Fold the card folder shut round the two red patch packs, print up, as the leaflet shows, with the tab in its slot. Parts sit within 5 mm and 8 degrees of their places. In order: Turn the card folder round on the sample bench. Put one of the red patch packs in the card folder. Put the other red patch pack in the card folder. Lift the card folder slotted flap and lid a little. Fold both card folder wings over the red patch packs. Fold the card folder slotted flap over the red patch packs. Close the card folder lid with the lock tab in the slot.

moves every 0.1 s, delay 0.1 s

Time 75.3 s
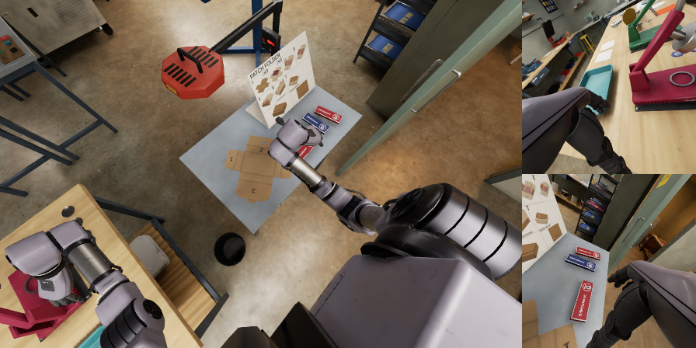C569 R543676352496600507586500551096t515488623i526606624m505606625r484606622l460602603e572650274 L350676230492599512522490597096t515512623i526395624m505394625r484394622l460398603e432627210

hold
Rt500499500i500502499
Rt500492497i501510495m500506497r500503499l500501500
Rt500483491i502518489m500516490r499510495l499506496
Rt500478486i503524483m500519487r498519488l497514490
Rt500482486i502519484m500517486r498519486l495520482
Ri501511488m500511490r498517486
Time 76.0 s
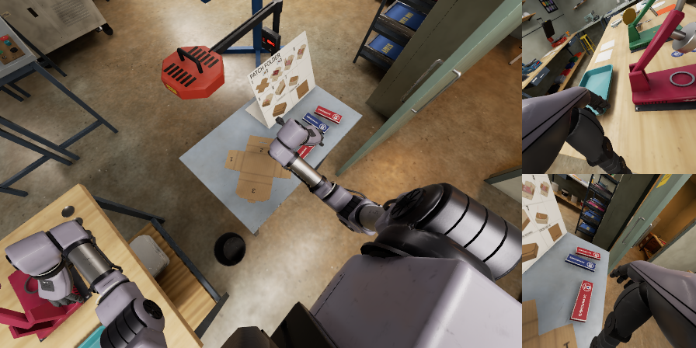C569 R543676352496600507586500551096t515466610i528627610m505625613r482623611l458613595e572650274 L350676230492599512522490597096t515512623i526395624m505394625r484394622l460398603e432627210

Ri501505495m500508493r499509491
Rm500505496r499505494
Rl499504496
R500503500r500501499 L500503500
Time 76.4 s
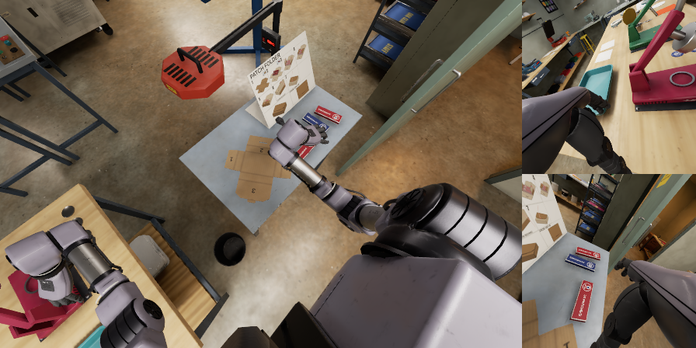C569 R543676352496600507586500551096t515464607i529633605m505633606r481633602l456621587e572650274 L350676230492599512522490597096t515512623i526395624m505394625r484394622l460398603e432627210

R500509500l499504495e500509500 L500509500e500509500
R500518500e500518500 L500517500e500518500
R500525500e500524500 L501525500e500524500
R500526500e500523499 L500527500e500523500
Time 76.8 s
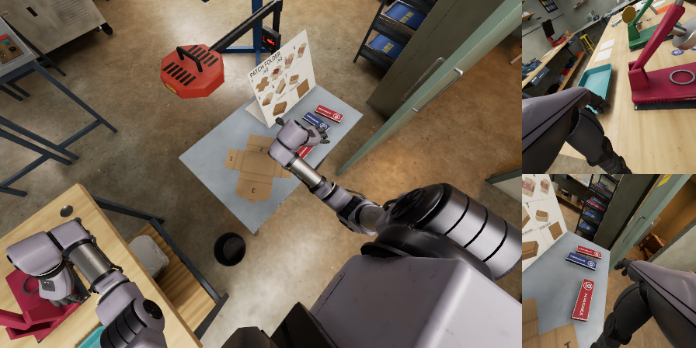C569 R544681353496600507585500552096t515464607i529633605m505633605r481633602l455625582e575654275 L353681230492599512521490597096t515512623i526395624m505394625r484394622l460398603e435632210

R500524500e500522499 L500525500e500522500
R500523500e500522499 L500523500e500522500
R500521500e500521500 L500521500e500522500
R500519500e500521500 L500519500e500521500
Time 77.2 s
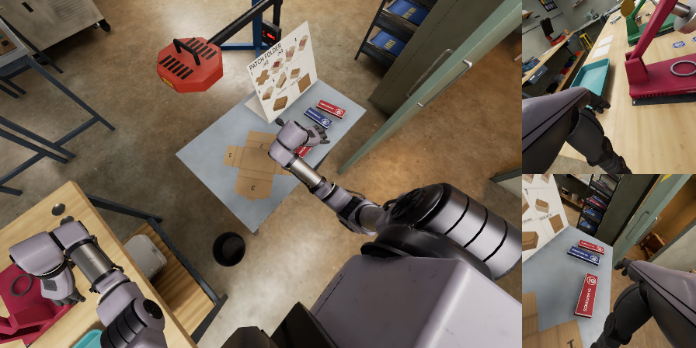C568 R542678355496600507586500551096t515464607i529633605m505633605r481633602l455625582e572652276 L350678233492599512522490597096t515512623i526395624m505394625r484394622l460398603e431629213

R500513500e500519502 L500513500e500520500
hold
hold
hold
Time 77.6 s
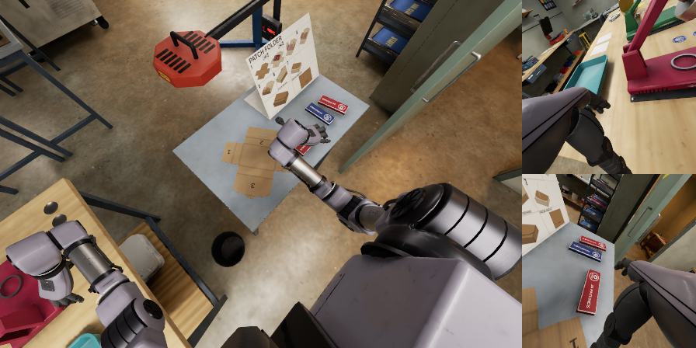C568 R542676354495600507585500553096t515464607i529632605m505633605r481633602l455625582e573651277 L352677229491599512520490597096t515512623i526395624m505394625r484394622l460398603e434628210

hold
hold
R493501500498494500500
R486501501496487500500
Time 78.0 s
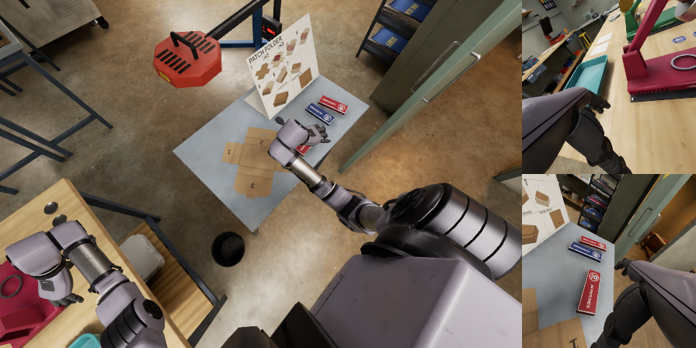C568 R541677354495600506583501555096t515464607i529632605m505633605r481633602l455625582e573651276 L352677229491599512520490597096t515512623i526395624m505394625r484394622l460398603e434628210

R479505502495480501500
R475509503494476501500
R471512502494473500500
R468513502495472500500
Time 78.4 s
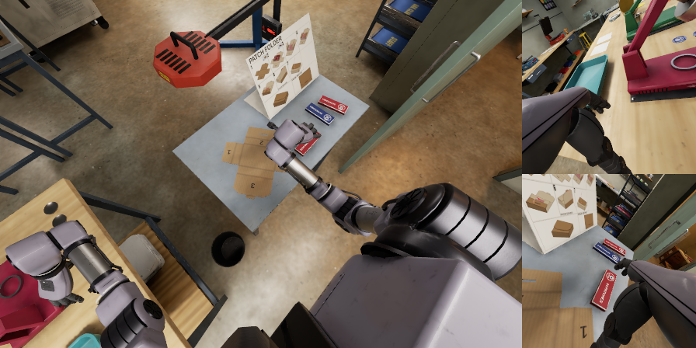C568 R531680355495600496561506579096t515464607i529632605m505633605r481633602l455625582e569652275 L352677229491599512520490597096t515512623i526395624m505394625r484394622l460398603e434628210

R467514501496471500500
R468514501498470500500
R467514501499470500500
R467514501500471500500
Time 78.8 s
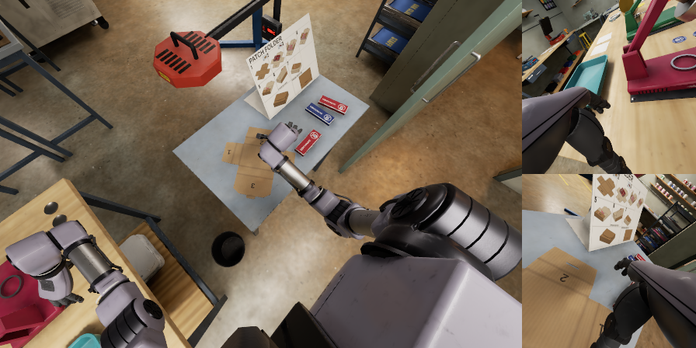C568 R518686355499600490523510597096t515464607i529632605m505633605r481633602l455625582e563653272 L352677229491599512520490597096t515512623i526395624m505394625r484394622l460398603e434628210

R466514500502471500500
R466514499504470500500
R468515499505473500500
R469516499505475499500
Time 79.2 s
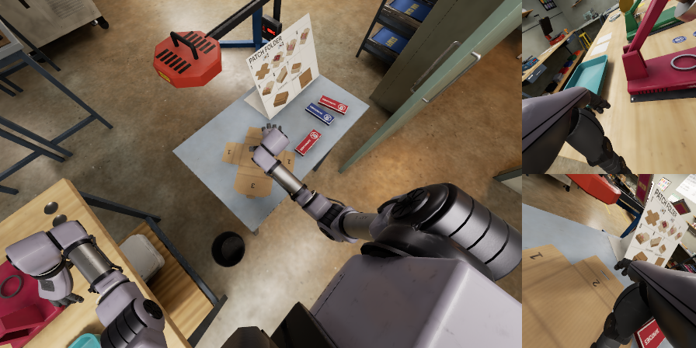C568 R504692355504600495482506598096t515464607i529632605m505633605r481633602l455625582e557653269 L352677229491599512520490597096t515512623i526395624m505394625r484394622l460398603e434628210

R474518499505479500500
R481519498504485500500
R491513499503492500500
hold
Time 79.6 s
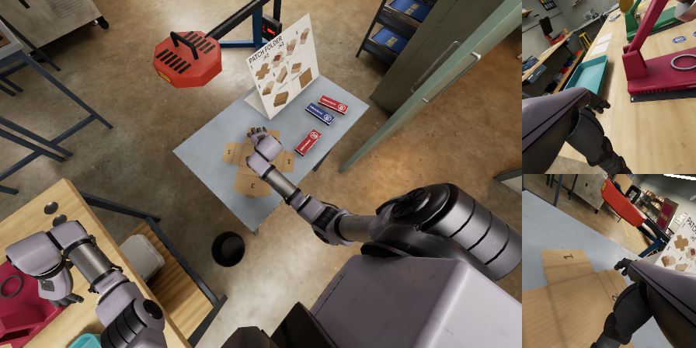C568 R496698354506600502460501591096t515464607i529632605m505633605r481633602l455625582e553653267 L352677229491599512520490597096t515512623i526395624m505394625r484394622l460398603e434628210

hold
hold
hold
R501520498498500500500
R501538497497500499500
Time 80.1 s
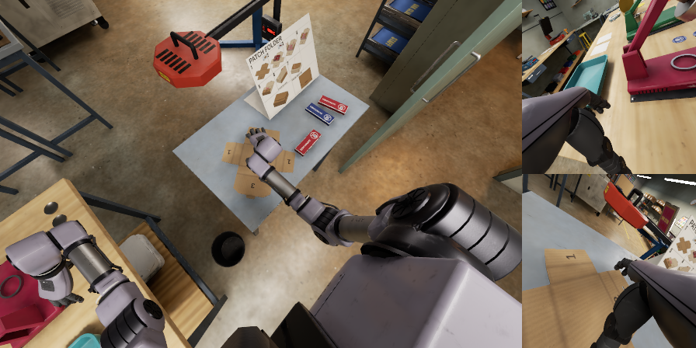C568 R496701354505600502459501591096t515464607i529632605m505633605r481633602l455625582e554653267 L352677229491599512520490597096t515512623i526395624m505394625r484394622l460398603e434628210

R502538497
R500523499
R500510501
R500504500500500500500
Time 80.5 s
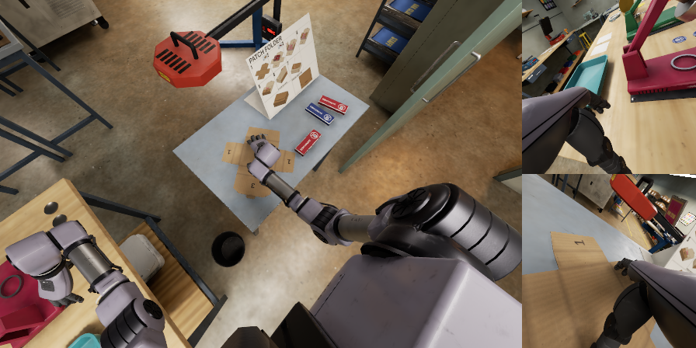C568 R496712354506600500459502591096t515464607i529633605m505634605r481633602l455625582e553653268 L352677229491599512520490597096t515512623i526395624m505394625r484394622l460398603e434628210

hold
hold
R500502499i500499500
R497502500499497499500t500498499m500499501
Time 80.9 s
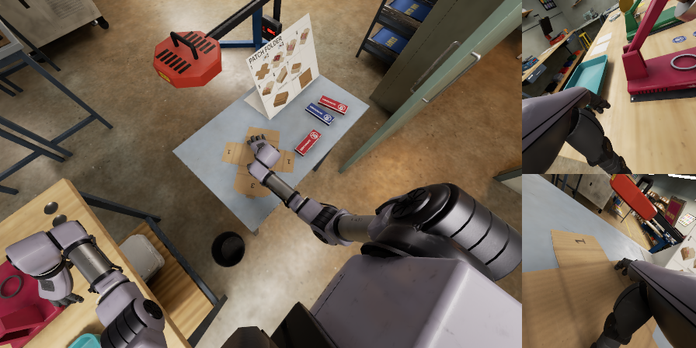C568 R496712354506600501459502591096t515463607i529632604m505634604r481633602l455625582e553653268 L352677229491599512520490597096t515512623i526395624m505394625r484394622l460398603e434628210

R492503501499493499500
R485503503499489500500
R479503504498485500500m500498502
R476503504498483499500
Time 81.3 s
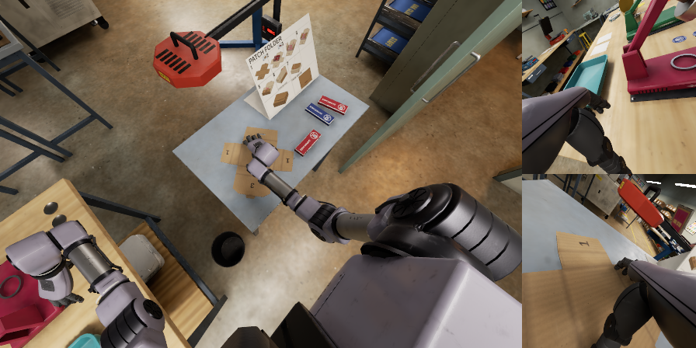C568 R490712356506600502444502583096t515462607i529632604m505635604r481633602l455625582e550652271 L352677229491599512520490597096t515512623i526395624m505394625r484394622l460398603e434628210

R476503503499482499500t501499499
R476503502499481499500m500497503
R476503502498481499500m500496503
R476503503498482500500
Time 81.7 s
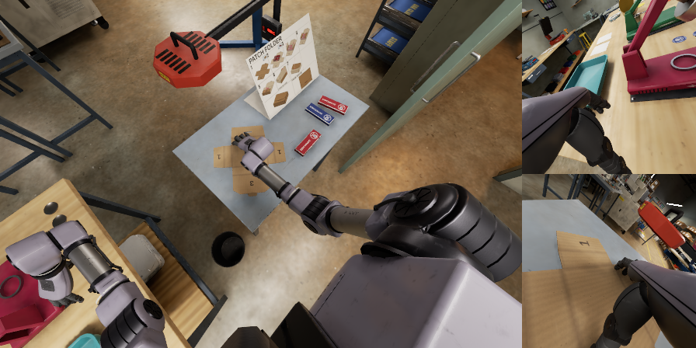C568 R480712358505600504425502566096t516462606i529632604m505634604r481633602l455625582e544650276 L352677229491599512520490597096t515512623i526395624m505394625r484394622l460398603e434628210

R476504502498482499500
R476504501498482499500
R475504501498481499500t499500500
R476504500498481499500i500500501m500496503
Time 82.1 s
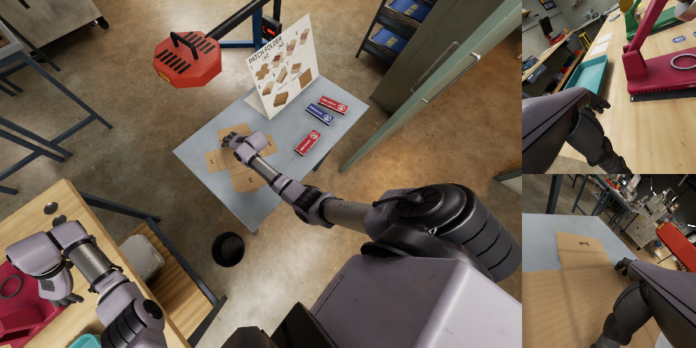C568 R470712359504600505411501546096t516462606i529632604m505634605r481633602l455625582e537646283 L352677229491599512520490597096t515512623i526395624m505394625r484394622l460398603e434628210

R476504500498481498500
R476504498498482498500
R477504496499482498500
R481504493499484498500
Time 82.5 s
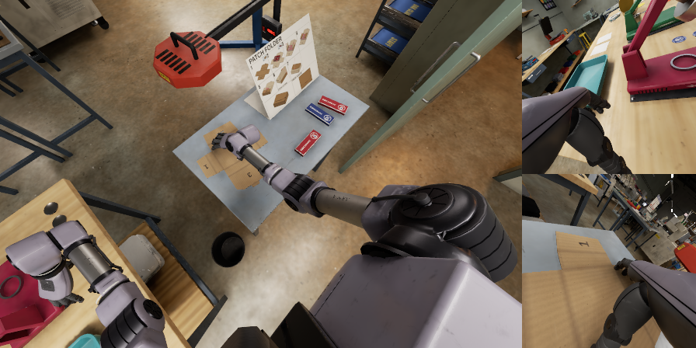C568 R460712360503600506403501523096t515462606i529632605m505633605r481633602l455625582e529640291 L352677229491599512520490597096t515512623i526395624m505394625r484394622l460398603e434628210

R485504492498487498500m500497503
R491504494498492498500
hold
R501504496i500499500
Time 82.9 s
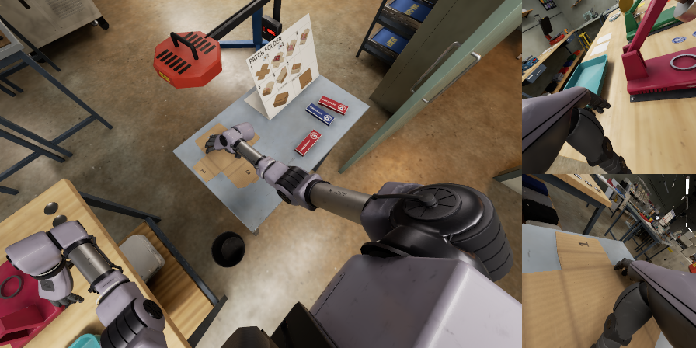C568 R457712359502600506401501514096t515462606i529632605m505633605r481633602l455625582e525637294 L352677229491599512520490597096t515512623i526395624m505394625r484394622l460398603e434628210

Rm500497503
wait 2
R501504494499498498500
R501504491499495498500m500496503
R502504485499491498500
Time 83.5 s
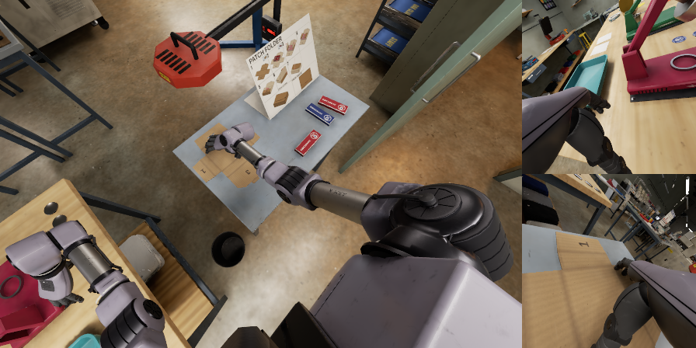C568 R457712358502600506401501512096t515462607i529632605m505634605r481633602l455625582e525637293 L352677229491599512520490597096t515512623i526395624m505394625r484394622l460398603e434628210

R505504479500486498500i500500499
R509505475500483499500
R513505475499482499500t501500500i500501500
R516504478499483498500
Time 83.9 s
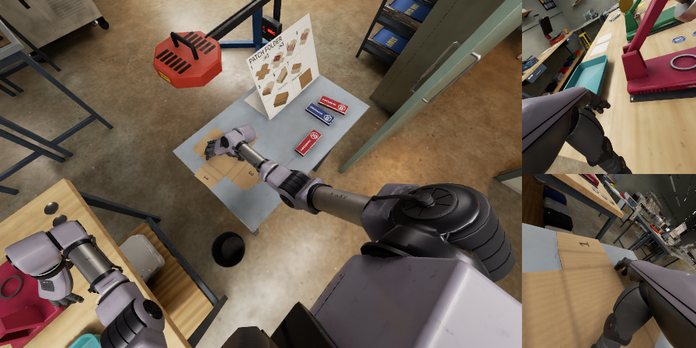C568 R459712350500600507400500492096t514462606i529632604m505634606r481633602l455625582e529641290 L352677229491599512520490597096t515512623i526395624m505394625r484394622l460398603e434628210

R518505479499483498500
R519505480499483498500m500496502
R520505481499482498500
R522505482499482498500m500495502
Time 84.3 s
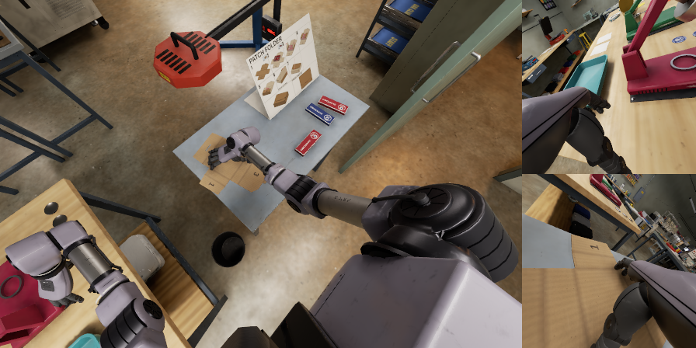C568 R466712343499600507405501468096t515462606i529633604m505634605r481633602l455625582e535644288 L352677229491599512520490597096t515512623i526395624m505394625r484394622l460398603e434628210

R522504483499483498500
R523504484499482498500i500499500
R524505485499482498500
R525505486500482498500m500496503
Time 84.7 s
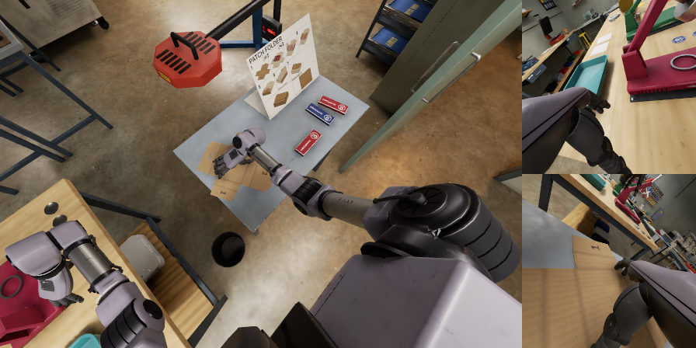C568 R474712337497600506415501447096t515462606i529633604m505633605r481633602l455625582e540646287 L352677229491599512520490597096t515512623i526395624m505394625r484394622l460398603e434628210

R525504486500483498500i500499501
R525504487500482498500
R526505489500482498500
R525505490500482498500
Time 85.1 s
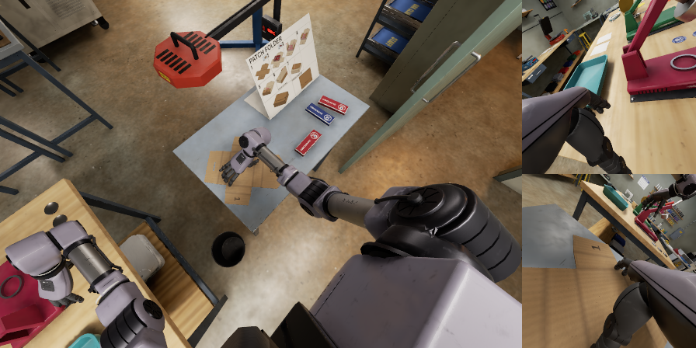C568 R482712333496600506430501428096t516462606i529632604m505633605r481633602l455625582e545647287 L352677229491599512520490597096t515512623i526395624m505394625r484394622l460398603e434628210

R526504489500482498500
R527504490500482498500
R527504492500483498500
R524504494501484498500m500496504
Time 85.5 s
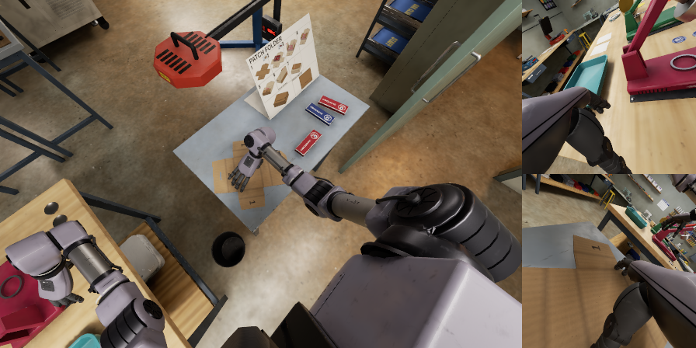C568 R491712330495600504447501416096t515462606i529632604m505633605r481633602l455625582e549648287 L352677229491599512520490597096t515512623i526395624m505394625r484394622l460398603e434628210

R521504495501486498500
R516504496501490498500t499500500
hold
R505503498
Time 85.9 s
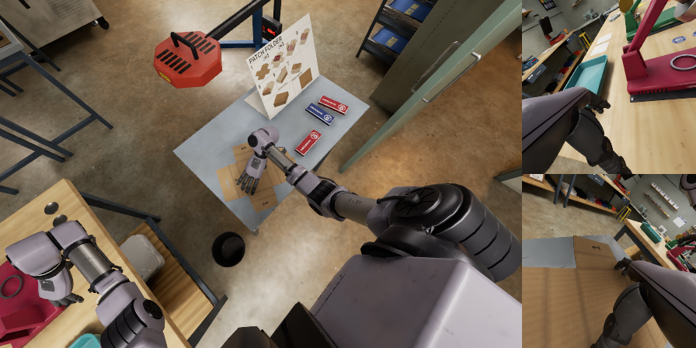C568 R497712329495600503460501408096t515462606i529632604m505634605r481633602l455625582e551648287 L352677229491599512520490597096t515512623i526395624m505394625r484394622l460398603e434628210

hold
Rt501500500
Rm500495503
hold
R503504499501499499500
hold
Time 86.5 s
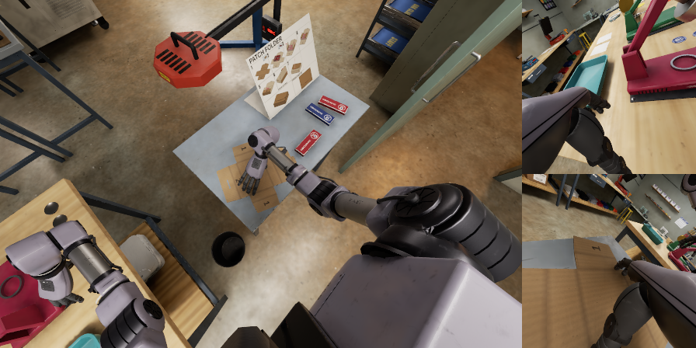C568 R497712328495600503461501408096t515462606i529632605m505634605r481633602l455625582e551648287 L352677229491599512520490597096t515512623i526395624m505394625r484394622l460398603e434628210

Rm500495503
R501496501501500499500
R503489505503502498500t501500500
R503479512506505496500
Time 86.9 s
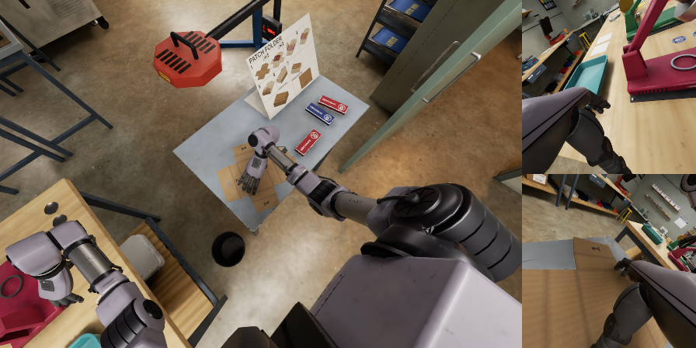C568 R498709330497600506458504409096t516462607i529632605m505629608r481633602l455625582e551648287 L352677229491599512520490597096t515512623i526395624m505394625r484394622l460398603e434628210

R503471519509509495500m500503498
R502465524510513495500i500501500m500504497
R503464526511516495500
R503463525511516495500t499500500
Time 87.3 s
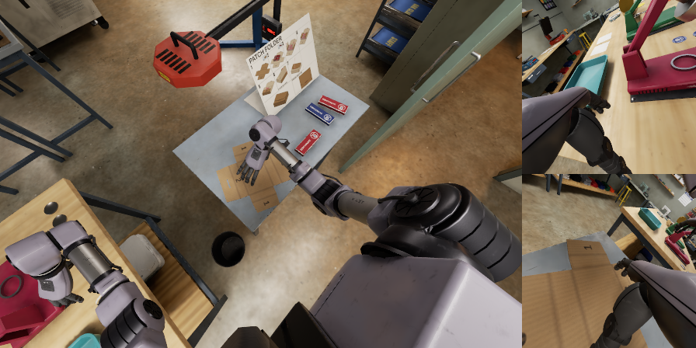C568 R499697339505598518445518419096t516462607i529633605m505633606r481633602l455625582e555648289 L352677229491599512520490597096t515512623i526395624m505394625r484394622l460398603e434628210

R502463522510516497500
R501464519509515498500
R502471513506511499500
R501481507504506500500
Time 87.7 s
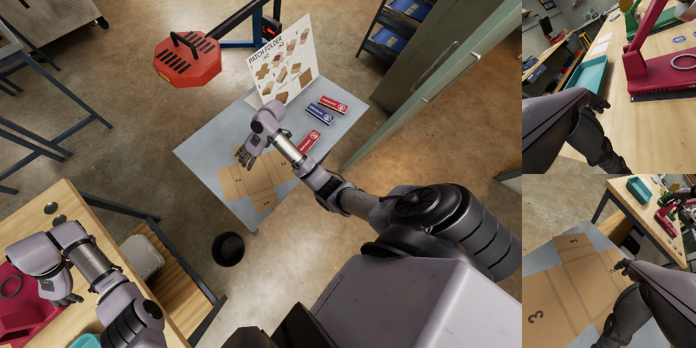C568 R500681347513595529430529435096t515462607i529633605m505633605r481633602l455625582e556647291 L352677229491599512520490597096t515512623i526395624m505394625r484394622l460398603e434628210

R500491503
hold
hold
hold
Lm500501500
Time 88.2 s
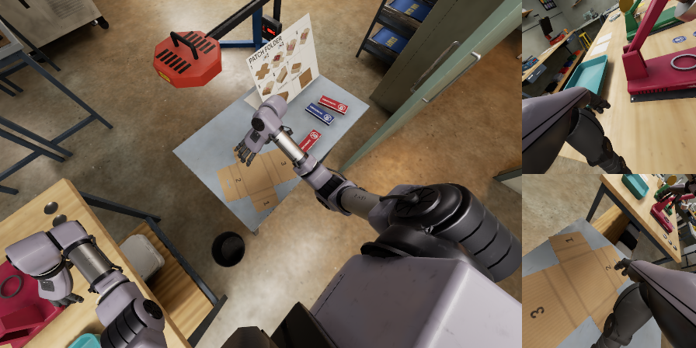C568 R500680348513595529429530436096t515462607i529633605m505633605r481633602l455625582e557647292 L352677229491599512520490597096t515512623i526395624m505394625r484394622l460398603e434628210

Lm500515500r501508501l500501501
Lm500547485r503538496l504520506
Lm500555465r505563470l511551497
Li500501500m500542453r504554450l512562470
Lm500518464r502528454l508541452
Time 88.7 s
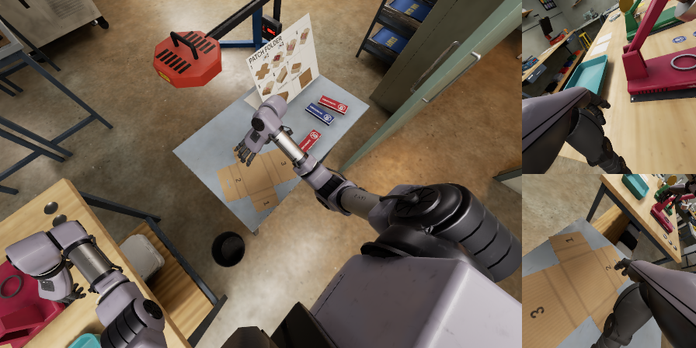C568 R500680348513595529429530436096t515462607i529633605m505633605r481633602l455625582e557647292 L352677229491599512520490597077t515512623i526395624m505446601r488447606l468435607e434628210

Lr500505473l502515463
Li500499500m500502494l500501484
Lr500499495l500500495
Ri500498501m500499501 Ll500499496
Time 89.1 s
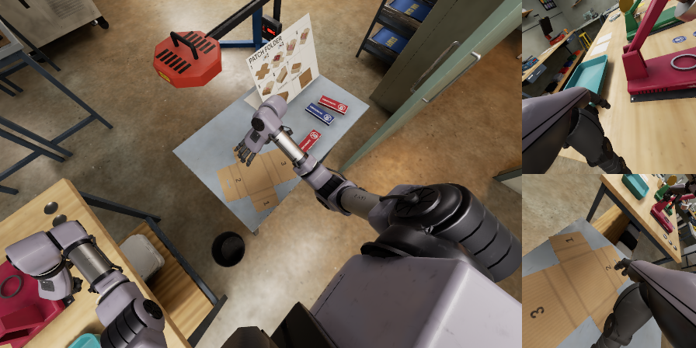C568 R500680348513595529429530436096t515462607i529633605m505633605r481633602l455625582e557647292 L352677229491599512520490597072t515512623i526395624m505456575r489460568l473464563e434628210

Rt500505505i499493507m500485506r501491505l500499502
Rt500513511i498483515m500442505r504454512l505479518
Rt500521514i498481515m500419481r507418491l513438520
Rt500519511i498479513m500432463r506422462l517418489
